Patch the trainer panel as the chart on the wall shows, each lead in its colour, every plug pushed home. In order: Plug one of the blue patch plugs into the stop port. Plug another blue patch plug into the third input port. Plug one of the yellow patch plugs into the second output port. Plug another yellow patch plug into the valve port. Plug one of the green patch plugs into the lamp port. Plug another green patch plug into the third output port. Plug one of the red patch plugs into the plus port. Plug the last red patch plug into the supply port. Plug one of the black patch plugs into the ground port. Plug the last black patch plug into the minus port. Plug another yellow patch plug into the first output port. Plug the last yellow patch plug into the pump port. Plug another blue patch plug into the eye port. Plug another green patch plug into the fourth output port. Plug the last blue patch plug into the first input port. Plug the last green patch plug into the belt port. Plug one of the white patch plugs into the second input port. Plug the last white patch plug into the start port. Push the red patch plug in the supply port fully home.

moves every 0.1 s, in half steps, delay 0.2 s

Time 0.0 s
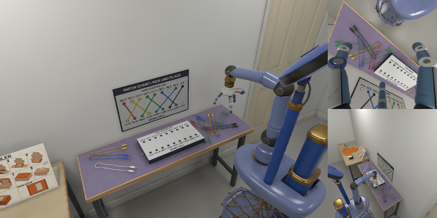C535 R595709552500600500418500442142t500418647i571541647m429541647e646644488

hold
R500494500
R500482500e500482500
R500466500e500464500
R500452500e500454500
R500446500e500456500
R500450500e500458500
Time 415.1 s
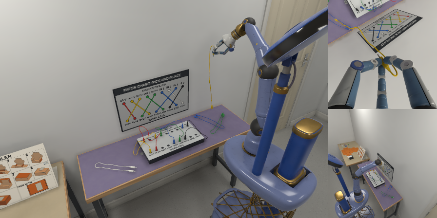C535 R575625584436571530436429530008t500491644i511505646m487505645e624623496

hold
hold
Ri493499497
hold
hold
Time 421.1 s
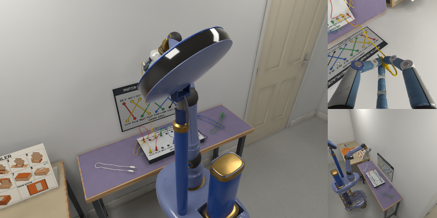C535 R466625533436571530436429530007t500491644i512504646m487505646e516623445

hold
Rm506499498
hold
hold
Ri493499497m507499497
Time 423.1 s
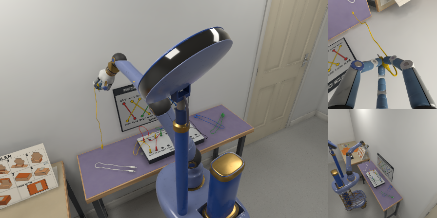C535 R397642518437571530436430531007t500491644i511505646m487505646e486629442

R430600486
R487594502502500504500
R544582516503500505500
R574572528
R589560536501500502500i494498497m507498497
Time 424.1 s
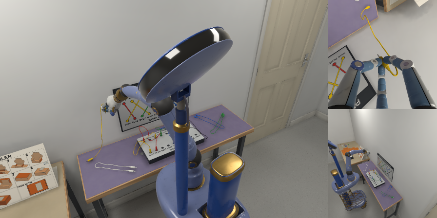C535 R397685523434568532439426529007t500491644i512504646m487505646e489628440

R597538541
R594538540
R591542539500500500500i493500497
R590548537
R580572534499496498500
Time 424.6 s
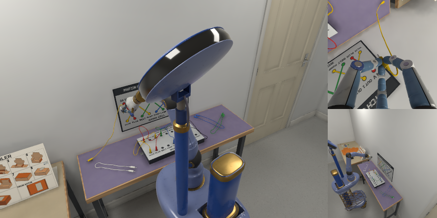C535 R424697534433567532440426529007t500491644i512504646m487505646e500625446

R564598529497492495500
R555614530498490492500
R560616530498488492500
R562618529499486494500e445554586
R558618527497486495500m506498497e450564592
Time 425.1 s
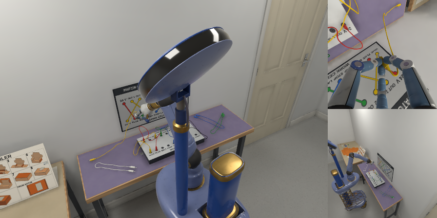C535 R443720543434569528436428526007t500491644i512504646m487505646e493629457

R547622523497488495500
R538624517497490495500
R522614509498492496500
R511596504
R504570500
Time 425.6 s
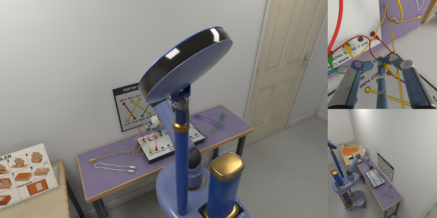C535 R455752549434573518430432520007t500491644i512504646m487505646e481646481

R502548499
R500524500t500501500i493498497m507498497
R500508500
hold
Rm508498497
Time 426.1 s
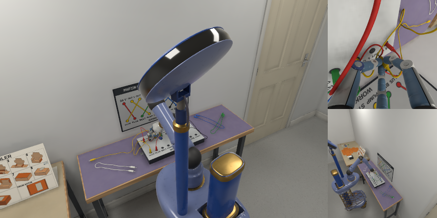C535 R456766549434573518430432519007t500491644i512504646m487505646e479657490

R500500500t500501499i492499497
hold
hold
R507506496505498493500e486500489
R512512492511498486500
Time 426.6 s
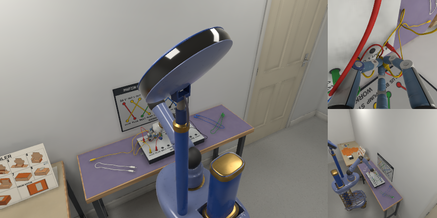C535 R456766549434573518430432519006t500492644i512504646m488505646e479657490

R508512494508500489500
R502508499
hold
R500502500
hold
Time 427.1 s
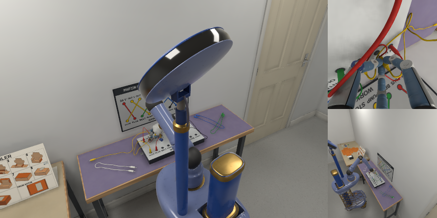C535 R458769548439576521425436516006t500493643i512504646m488505646e476657488

hold
hold
hold
hold
hold
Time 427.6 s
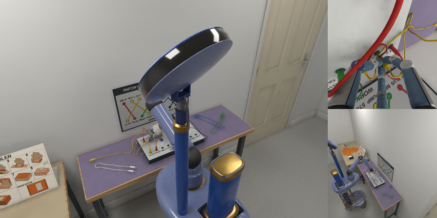C535 R458769548439576521425436516006t500493643i512504646m488505646e476657488

R502500499
R502504499
R500506500
R500508500
R500508500
R500506500
R500506500
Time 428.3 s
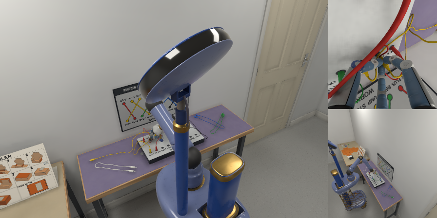C535 R458770548439576521425436516006t500493643i512504646m488505646e476658489

hold
hold
hold
hold
hold
hold
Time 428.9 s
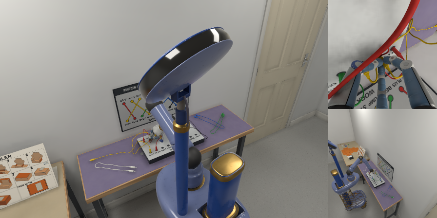C535 R458771548439576521425436516005t500493643i511504646m488504646e476659490

R497504499
R497506499t500502500i489496495m510497495
R500508500t500503499i489496494m511496494
R500510500
Rt500502499i489496494m511496495
hold
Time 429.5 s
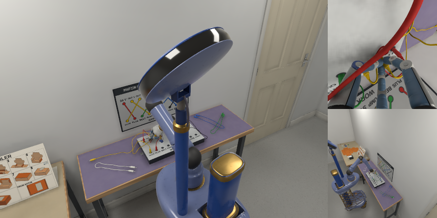C535 R458771548439576521425435516004t500494643i511504646m488504645e475659490

hold
hold
Rt500499500i492498496m508499496
Rt500492502i500502499m501503499
Rt500487503i506506501m495506501
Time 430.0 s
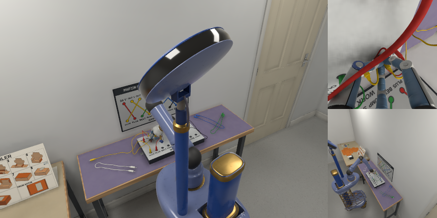C535 R458772548439576521425435516002t500495643i510504645m489503645e475660490

Rt500486504i507506502m493507502
Rt500488503i508506502m493507502
Rt500490503i504503501
Rt500491503m499501500
R500502500499500498500t500491503
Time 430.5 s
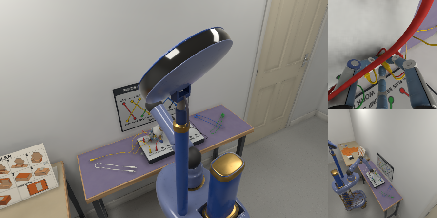C535 R458772548439576521425435516019t500484645i516509646m484509646e475660490

R497496499495496480500t500490503
R492488502488492459500i500499500
R487480504486488445500t500490503e445496445
R486476507485488438500e429520444
R486476507485488438500t500498501
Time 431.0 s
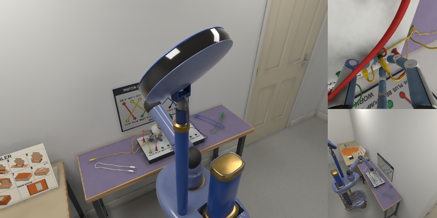C535 R457771548449585516417447516026t500478646i518510647m482510646e472658486

R489480505487490446500t500504499
R493486504490492458500t500507499
R495490503495496471500
R496494502496498484500t500504499
hold
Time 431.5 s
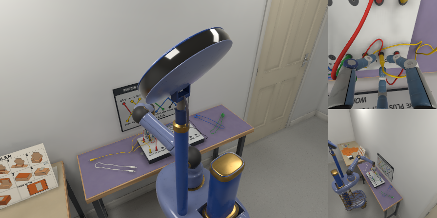C535 R456767549493600502401493510027t500476648i518510647m483510646e457666476

hold
hold
hold
R499498503t500505500i496498500m503498500
R497496504i495498500m504498500
Rt500505500i495498500m504498500
